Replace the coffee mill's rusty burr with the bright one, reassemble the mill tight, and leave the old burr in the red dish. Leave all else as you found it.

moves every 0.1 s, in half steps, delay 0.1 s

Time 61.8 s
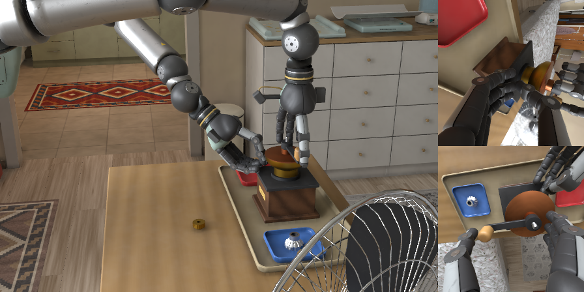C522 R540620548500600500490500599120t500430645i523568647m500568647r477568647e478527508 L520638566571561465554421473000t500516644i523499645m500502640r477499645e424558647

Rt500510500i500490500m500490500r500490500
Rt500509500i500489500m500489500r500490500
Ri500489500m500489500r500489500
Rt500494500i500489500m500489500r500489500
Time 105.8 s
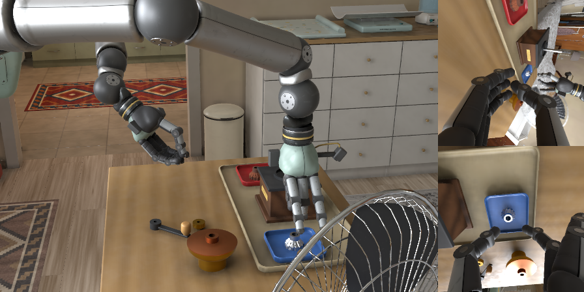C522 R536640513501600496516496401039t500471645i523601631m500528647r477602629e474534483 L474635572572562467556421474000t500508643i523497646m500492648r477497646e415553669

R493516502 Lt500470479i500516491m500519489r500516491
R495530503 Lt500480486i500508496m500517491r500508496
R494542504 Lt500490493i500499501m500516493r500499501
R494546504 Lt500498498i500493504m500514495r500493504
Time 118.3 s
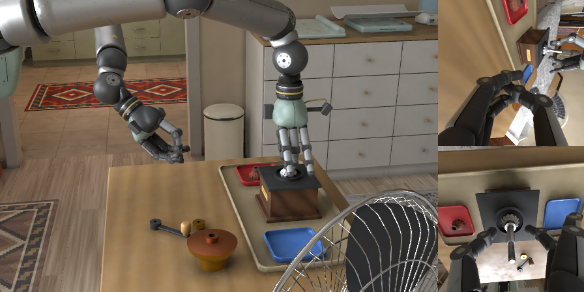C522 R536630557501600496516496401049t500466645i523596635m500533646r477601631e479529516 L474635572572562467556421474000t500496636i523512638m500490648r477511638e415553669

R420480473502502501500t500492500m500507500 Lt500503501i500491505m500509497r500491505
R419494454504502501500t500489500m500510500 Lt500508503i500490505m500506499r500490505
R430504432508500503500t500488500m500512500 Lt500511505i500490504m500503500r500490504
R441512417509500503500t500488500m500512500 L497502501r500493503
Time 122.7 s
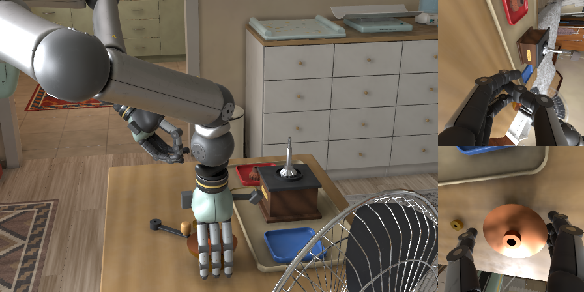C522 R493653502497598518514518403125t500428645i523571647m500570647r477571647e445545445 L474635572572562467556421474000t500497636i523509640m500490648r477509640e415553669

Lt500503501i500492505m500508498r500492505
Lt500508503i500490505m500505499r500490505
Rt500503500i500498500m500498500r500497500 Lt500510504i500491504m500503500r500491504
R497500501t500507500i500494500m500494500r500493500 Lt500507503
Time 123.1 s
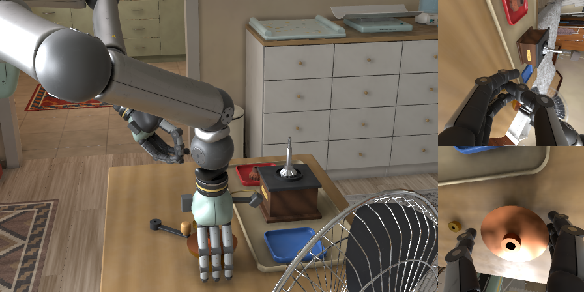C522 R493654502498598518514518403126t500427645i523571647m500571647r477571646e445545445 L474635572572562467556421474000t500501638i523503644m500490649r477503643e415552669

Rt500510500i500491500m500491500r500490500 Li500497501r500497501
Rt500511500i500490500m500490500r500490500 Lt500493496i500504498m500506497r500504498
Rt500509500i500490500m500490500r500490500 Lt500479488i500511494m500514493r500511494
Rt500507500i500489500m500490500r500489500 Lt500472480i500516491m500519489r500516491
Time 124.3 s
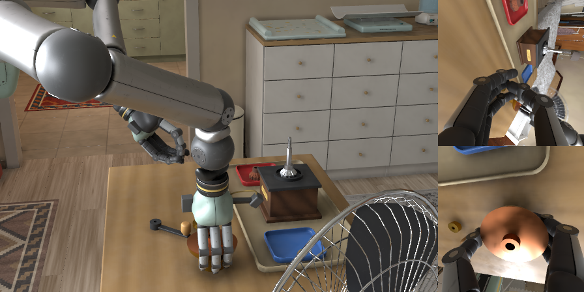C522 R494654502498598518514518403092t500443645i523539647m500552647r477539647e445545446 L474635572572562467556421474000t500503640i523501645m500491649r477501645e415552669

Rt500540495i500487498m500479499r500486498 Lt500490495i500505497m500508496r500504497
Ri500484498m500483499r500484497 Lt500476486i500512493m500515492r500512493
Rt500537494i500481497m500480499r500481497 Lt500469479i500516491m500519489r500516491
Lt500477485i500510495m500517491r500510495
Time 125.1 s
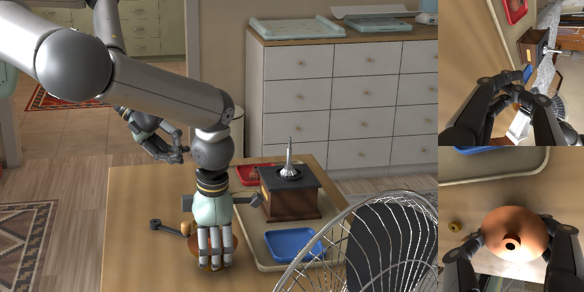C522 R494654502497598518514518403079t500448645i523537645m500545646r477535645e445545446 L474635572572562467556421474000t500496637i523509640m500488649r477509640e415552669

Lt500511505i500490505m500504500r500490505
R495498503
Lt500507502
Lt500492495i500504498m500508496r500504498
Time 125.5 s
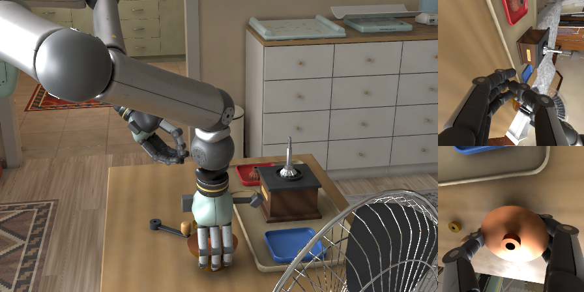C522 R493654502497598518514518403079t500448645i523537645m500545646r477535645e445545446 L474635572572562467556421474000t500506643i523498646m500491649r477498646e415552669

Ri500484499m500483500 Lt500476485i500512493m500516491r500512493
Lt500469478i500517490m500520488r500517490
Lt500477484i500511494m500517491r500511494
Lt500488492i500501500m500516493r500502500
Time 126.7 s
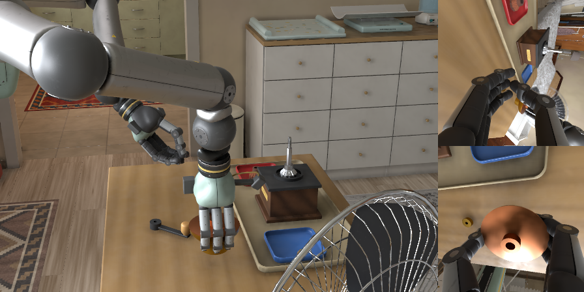C522 R495644504498598518514518403079t500448645i523538645m500545646r477535645e445544445 L474635572572562467556421474000t500507643i523498646m500492649r477498646e415552669

R538424555 Lt500470477i500517490m500520489r500517490
R538424555500500500500 Lt500477484i500511494m500517492r500511494
R538422557 Lt500488491i500502499m500515493r500502499
R536424556 Lt500497497i500494504m500513495r500494504
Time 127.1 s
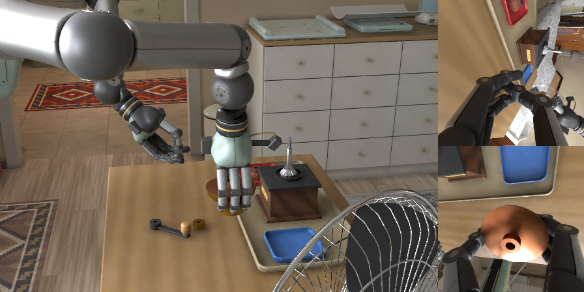C522 R504628515498598518514518403079t500448645i523538645m500545646r477535645e453539452 L474635573572562467556421474000t500496636i523511639m500489649r477511639e415552669

R538426557e550456563 Lt500502500i500491505m500510497r500491505
R540432558e550450572 Lt500507503i500490505m500507498r500490505
R545438561e547444579 Lt500512505i500490505m500503500r500489505
R545452566e547452587 Lt500506503i500494503m500504499r500494503
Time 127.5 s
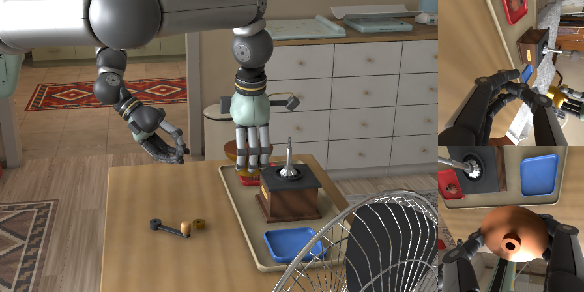C522 R513612528498598518514518403079t500448645i523538645m500545646r477535645e462530463 L474635572572562467556421474000t500501638i523504643m500489649r477504643e415552669

R549464569e545470591 Lt500507502i500495502m500501500r500495502
R550478572e547486600 Lt500490494i500504498m500509496r500505498
R554486577e545490612 Lt500477487i500512494m500515493r500512494
R550494572 Lt500469479i500517490m500520489r500517490
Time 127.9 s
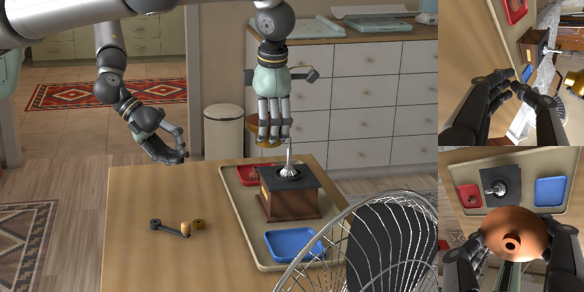C522 R525605543497598518514518403079t500448645i523538645m500545646r477535645e470521481 L474635572572562467556421474000t500507642i523498646m500493648r477498646e415552669

R545496568 Lt500477485i500511494m500517491r500510494
R530498548 Lt500488491i500501499m500516492r500501499
R517498531 Lt500496496i500494504m500514494r500494504
R504498514 Lt500502500i500491506m500511497r500491506
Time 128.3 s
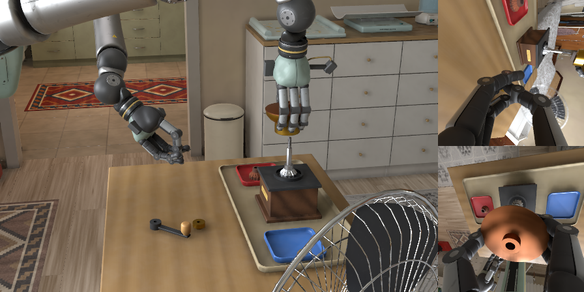C522 R536604557497598517514518403079t500448645i523538645m500545646r477535645e476520500 L474635573572562467556421474000t500495637i523512638m500489649r477511638e415553669

Lt500507502i500490505m500508498r500490505
Lt500511505i500489505m500504500r500490505
Lt500509504i500492503
Lt500506502i500496502m500502500r500496502
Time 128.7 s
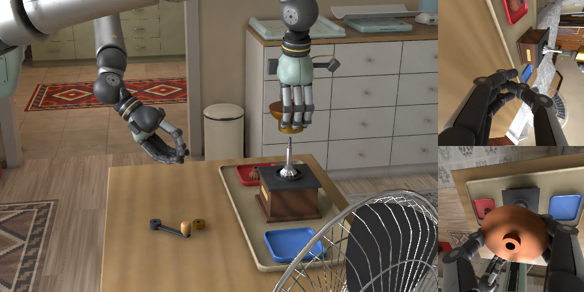C522 R538604559498598518514518403079t500448645i523538645m500545646r477535645e476520503 L474635572572562467556421474000t500502640i523501645m500491649r477501645e415553669

Lt500496498i500502499m500506498r500502499
R492506499 Lt500481489i500510495m500513493r500509495
R492518499498500499500 Lt500471480i500516491m500519489r500516491
R491538497496500499500 Lt500475483i500513493m500517490r500512493
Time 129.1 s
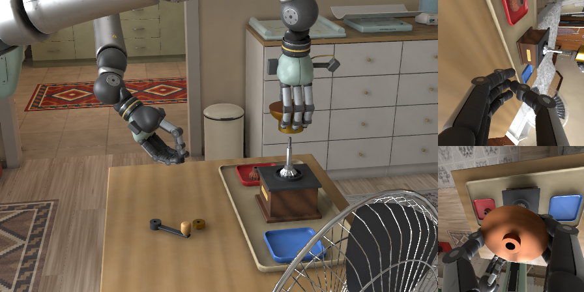C522 R538605559498598518514518403079t500448645i523538645m500545646r477535645e476521503 L474635572572562467556421474000t500505641i523500645m500493648r477500645e415553669

R490554499494500500500 Lt500485490i500504498m500515493r500504498
R492556499 Lt500495497i500496503m500514495r500496503
R496548501 Lt500501500i500491505m500511497r500492505
R492542497 Lt500507502i500490505m500507498r500490505
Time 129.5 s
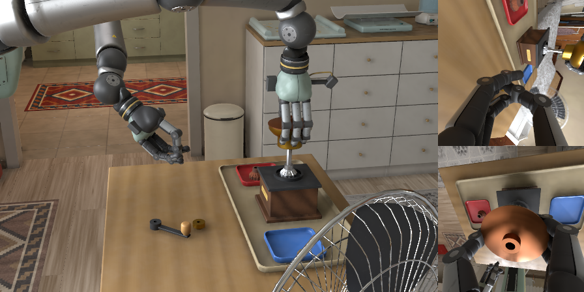C522 R537615559498599515515515402079t500448645i523538645m500545646r477535645e478525504 L474635572572562467556421474000t500496637i523510640m500489649r477509640e415553669

R492534499 Lt500510503i500490504m500505499r500490504
R492526499 Lt500510504i500492503m500503499r500492503
R492522499 Li500495502m500501500
R494512500 Lt500497498i500501500m500504499r500501500
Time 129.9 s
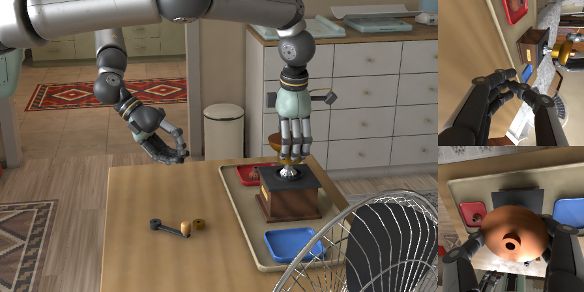C522 R537623558498599515515515402079t500448645i523538645m500545646r477535645e479530504 L474635572572562467556421474000t500506642i523499645m500491649r477499645e415553669

Lt500482490i500509496m500512495r500509496
Lt500471481i500516492m500518490r500515492
Lt500472481i500514492m500519490r500514492
Lt500482489i500506497m500517492r500506497
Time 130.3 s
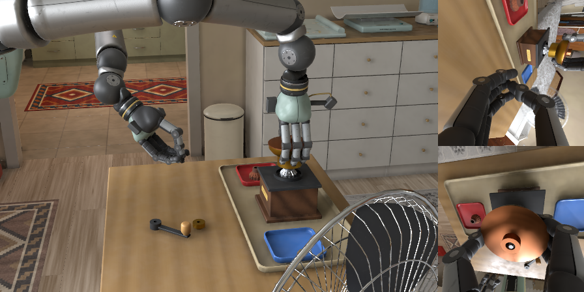C522 R537625558498599515515515402079t500448645i523538645m500545646r477535645e479531504 L474635572571562467556421474000t500501639i523504642m500492648r477504642e415553669

Lt500492495i500497502m500515494r500498502
R492500499 Lt500499499i500492505m500513496r500493505
R492502499 Lt500504501i500491505m500509497r500491505
R492506499 Lt500511504i500489505m500505499r500489505
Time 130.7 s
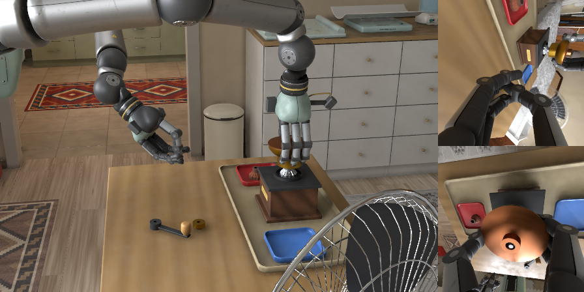C522 R537625558498599515515515402079t500448645i523538645m500545646r477535645e479531504 L474635572572562467556421474000t500497638i523508641m500488649r477508641e415553669

R492512499 Lt500511504i500491504m500503499r500491504
R492514499
R494512500 Lt500499498i500499500m500505498r500499500
R494510500 Lt500482490i500509496m500512495r500508496
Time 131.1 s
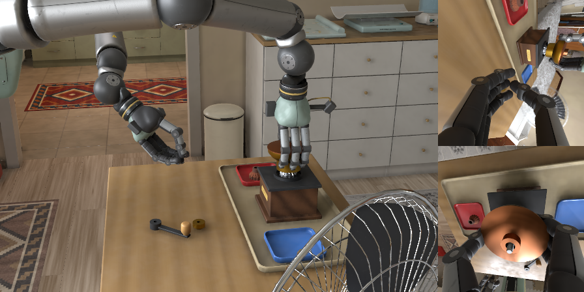C522 R537628558498599515515515402079t500448645i523538645m500545646r477535645e479532504 L474635572572562467556421474000t500508643i523497646m500491649r477498646e415553669

R494508500 Lt500471482i500516492m500519491r500515492
R492504499 Lt500472481i500515492m500519490r500515492
R492502499 Lt500482488i500506497m500517492r500506497
Lt500492494i500497502m500515494r500498502
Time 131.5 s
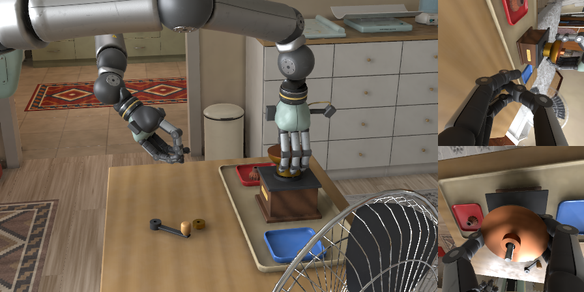C522 R537630558498599515515515402079t500448645i523538645m500545646r477535645e479533504 L474635572572562467556421474000t500497638i523510640m500490649r477509640e415553669

R494500500502500501500 Lt500499498i500492504m500512495r500492504
R493500502504500501500 Lt500504501i500491505m500509497r500491505
R494500500506500500500 Lt500510504i500490505m500505499r500489505
Lt500510504i500491504m500503500r500491504
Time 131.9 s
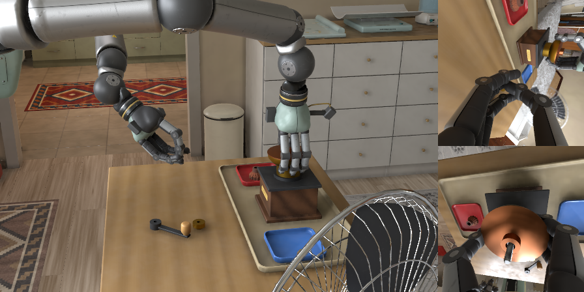C522 R537631558497599516515516402079t500448645i523538645m500545646r477535645e479534504 L474635572572562467556421474000t500499638i523505642m500489649r477505642e415553669

R494500500
R493502502497502501500 Lt500499498i500499500m500504498r500499500
R493504502496502501500 Lt500483490i500508496m500512494r500508496
R494504500496500499500t500522498i500490499m500490500r500491499 Lt500472482i500515492m500518490r500515492
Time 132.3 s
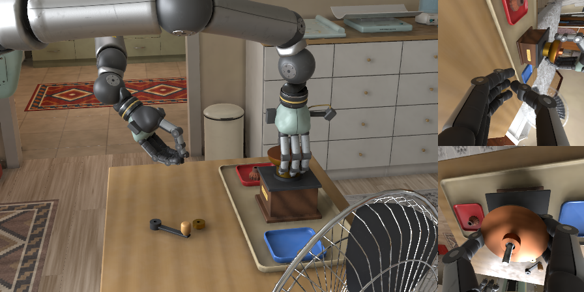C522 R537631558497598518514518403079t500448645i523538645m500545646r477535645e479534503 L474635572572562467556421474000t500508642i523497646m500492649r477497646e415553669

R492502499496500499500t500504500i500498500m500498500r500498500 Lt500473481i500515492m500519490r500515492
R492502499t500499500i500500501m500500501r500501500 Lt500482488i500506496m500517492r500506496
Ri500501500m500501500 Lt500492495i500498502m500515494r500498502
Rt500501500r500501500 Lt500499499i500492505m500512496r500492505
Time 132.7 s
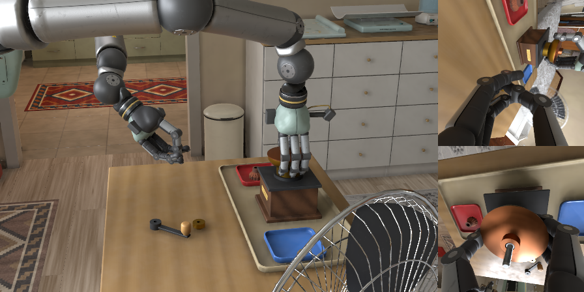C522 R537632558498599516514516402083t500446644i523539646m500546646r477536645e479534504 L474635572572562467556421474000t500496637i523511639m500489648r477511639e415553669

Rt500501500i500501500m500501500 Lt500504501i500491505m500509497r500491505
Rt500498500i500503500m500503500r500504500 Lt500510504i500490505m500505499r500490505
Rt500495501i500511501m500507501r500512501 Lt500511504i500491504m500503500r500491504
Rt500491500i500519500m500511500r500521500
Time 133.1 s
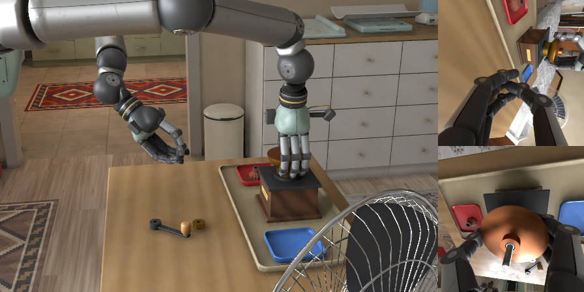C522 R537632558498599516514516402087t500444644i523541646m500549646r477538645e479535504 L474635572572562467556421474000t500502640i523502644m500490649r477502644e415553669

Rt500490500i500522499m500513500r500520500 Lt500499498i500499500m500504498r500499500
Rt500489500i500515499m500510500r500515500 Lt500483491i500508496m500512495r500508496
Rt500490500i500509500m500509500r500511500 Lt500471482i500515492m500518490r500515492
Rt500490500i500507500m500509500r500510500 Lt500472481i500515492m500519490r500515492
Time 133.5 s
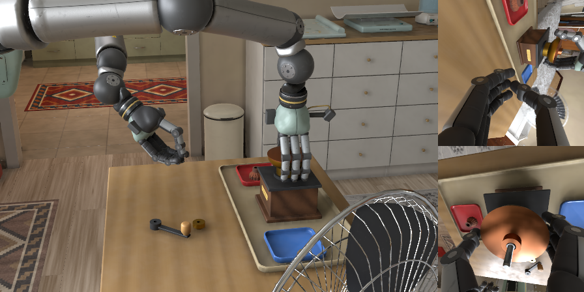C522 R537632558498599515514516402110t500434645i523562646m500562646r477560646e479535505 L474635572572562467556421474000t500505641i523499645m500493648r477499645e415553669

Rt500494501i500506501r500508501 Lt500482488i500506497m500517492r500506497
Rt500496500r500505500 Lt500492494i500498501m500515493r500498501
Rt500499500 Lt500499498i500492504m500512495r500493504
Rt500501500 Lt500505501i500491505m500509497r500491505
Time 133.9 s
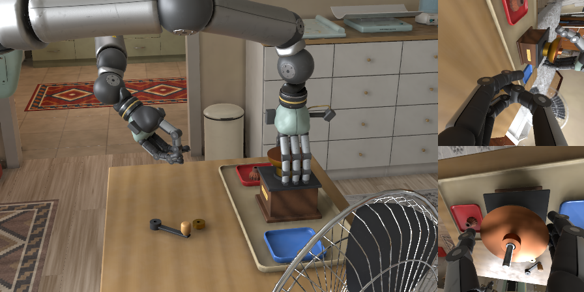C522 R537632558498599515514516402126t500425645i523571646m500571646r477571647e479535505 L474635572572562467556421474000t500496637i523510639m500489649r477510639e415553669

Rt500502500 Lt500510503i500490505m500506499r500490505
Lt500511505i500491504m500503500r500490504
hold
Lt500499498i500499500m500504498r500499500
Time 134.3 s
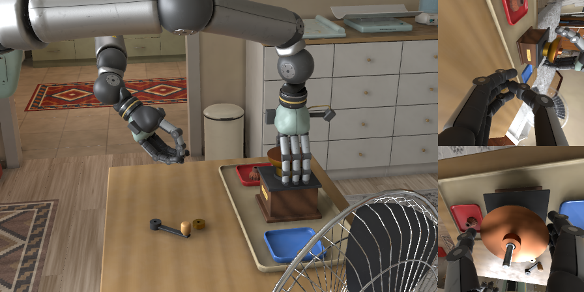C522 R537632558498599515514516402126t500427645i523571647m500571646r477571646e479535505 L474635572572562467556421474000t500505642i523500645m500491649r477500645e415553669

Rt500498500i500502500m500502501r500502501 Lt500483490i500508496m500512494r500509496
Lt500471481i500515492m500519490r500516492
Rm500501500r500501500 Lt500472481i500515492m500519490r500515492
Lt500482488i500506497m500516492r500506497
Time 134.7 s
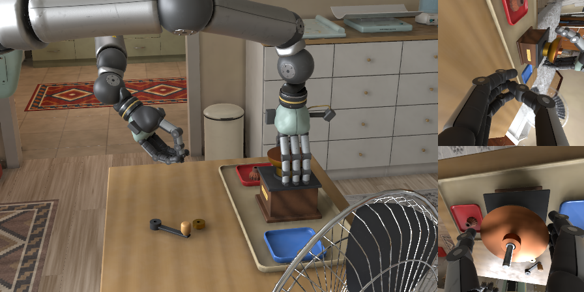C522 R537632558498599515514516402126t500426645i523572647m500573647r477573647e479535505 L474635572572562467556421474000t500501639i523504642m500492648r477504643e415553669

R494496500 Lt500492495i500498502m500515494r500497502
R494482500 Lt500499499i500492505m500512496r500492505
R490464499 Lt500505501i500490505m500509497r500490505
R480446497 Lt500510503i500490505m500505499r500490505
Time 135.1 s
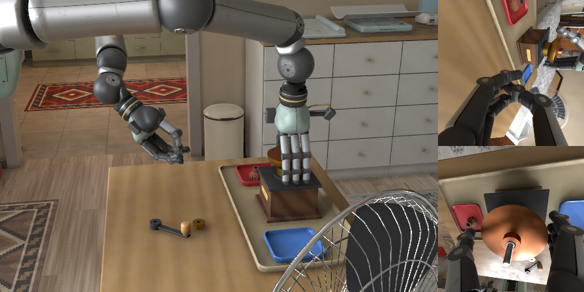C522 R537631558498599515514515402126t500425645i523573647m500573646r477573646e479534504 L474635572572562467556421474000t500497638i523508641m500488649r477508641e415553669

R461440495 Lt500511504i500491504m500503500r500491504
R435452493
R415470490499502502500 Lt500499498i500499500m500504499r500499500
R405486487499508502500 Lt500483491i500508496m500512495r500509496
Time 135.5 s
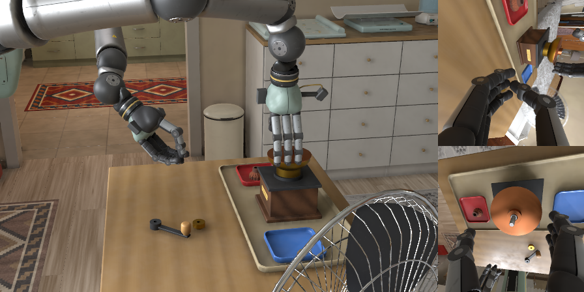C522 R530619557498599515514515402126t500425645i523573647m500573646r477573646e477528496 L474635572572562467556421474000t500508643i523497646m500491649r477497646e415553669

R408498486499518502500t500503500i500497500m500497500r500497500e484504448 Lt500471482i500515492m500519490r500515492
R421510484499532504500t500505500i500495500m500495500r500495500 Lt500473482i500515492m500519490r500515492
R434518484498546506500t500504500i500499500m500499500r500499500 Lt500483489i500507497m500516492r500506497
R446524484498558506500t500510503i500495502m500494502r500495502 Lt500492494i500498501m500515493r500498501
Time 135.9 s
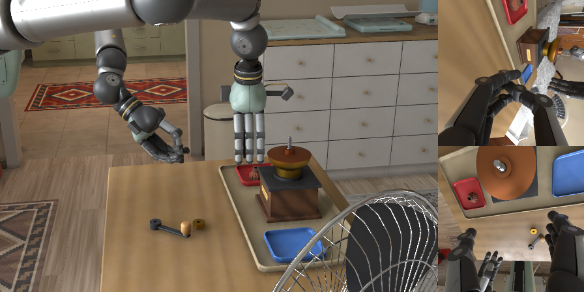C522 R511618553500599515500515401124t500428645i523570647m500570647r477570647e472527482 L474635572572562467556421474000t500497638i523509640m500490649r477509640e415552669

R453530482498566506500t500500499i500499500m500499500r500499500 Lt500499498i500492504m500512495r500492504
R455530483496568505500t500504502i500497501m500497501r500496501 Lt500504501i500490505m500509497r500490505
R453530482496568505500t500511502i500494501m500494501r500493501 Lt500509503i500490505m500505499r500490505
R453528482498568506500t500498499i500501499m500501499r500501499 Lt500511505i500491505m500503500r500491505
